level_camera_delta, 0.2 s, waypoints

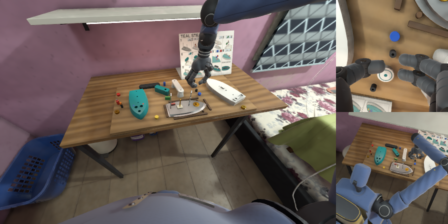R 182 414 602, 0 100 0, -92 0 -39, 22, tips 0 -23 158, 15 21 160, -15 21 160. Base. Head 3 48. Camera 479, 0 75 67, 100 0 0

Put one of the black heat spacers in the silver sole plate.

R500536498500500500501t500500500i500499499m500499499 B500500499 E500500
